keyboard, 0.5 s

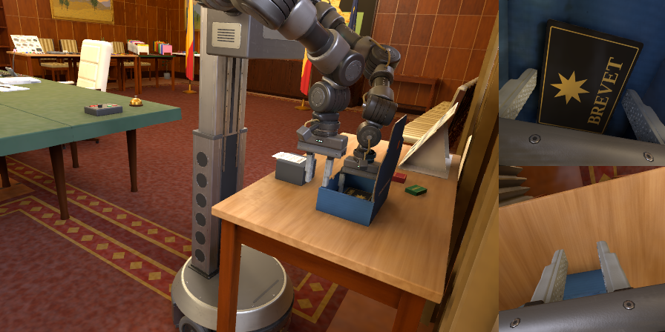R 195 316 795, 0 100 0, -85 0 53, 35. L 390 452 1020, 0 100 0, -84 0 54, 99. Base. Camera 469, 2 35 94, 100 -7 0

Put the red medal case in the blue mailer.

L> a2 r21 w1 z2
